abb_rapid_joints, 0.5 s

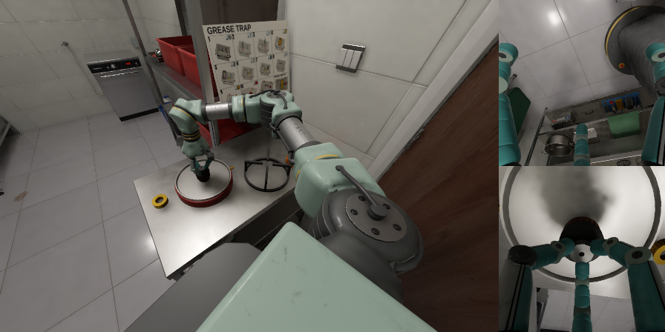R joints 89 42 -95 86 -122 101 129, 557 -273 111, 0 0 -100, 45 89 0, 20, tips 0 -18 146, 15 11 146, -16 10 146. L joints 105 64 -85 117 -122 130 -83, 404 331 271, 0 0 -100, 0 -100 0, 142, tips 0 82 147, 71 -41 147, -71 -41 147. Torso joints 361. Base. Head -47 45. Camera 83 -59 598, 49 -52 -70, -73 -69 0
T_ROB_R: MoveAbsJ [89.3,42.4,-95.4,85.6,-121.6,101.2,128.9], vmax, fine, tool0;
T_ROB_R: g_MoveTo 20.4;
T_ROB_R: Set_thumb [0.0,-18.2,146.0];
T_ROB_R: Set_index [14.8,10.6,145.9];
T_ROB_R: Set_middle [-15.6,9.6,146.3];
T_ROB_L: MoveAbsJ [105.3,64.1,-85.0,116.6,-122.5,130.0,-82.6], vmax, fine, tool0;
T_ROB_L: g_MoveTo 142.1;
T_ROB_L: Set_thumb [0.0,82.0,146.6];
T_ROB_L: Set_index [71.1,-41.1,146.5];
T_ROB_L: Set_middle [-71.1,-41.0,146.5];
Set_torso [361.0];
Set_base [0.0,0.0,0.0];
Set_head [-46.6,44.6];

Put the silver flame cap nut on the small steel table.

T_ROB_R: MoveAbsJ [94.0,42.0,-103.3,86.2,-115.3,94.9,60.6], vmax, fine, tool0;
T_ROB_R: g_MoveTo 5.8;
T_ROB_R: Set_thumb [0.0,-2.6,138.2];
T_ROB_R: Set_index [-3.0,-2.8,134.9];
T_ROB_R: Set_middle [4.2,-2.7,134.3];
Set_base [-0.1,0.0,0.0];
Set_head [-46.5,44.6];
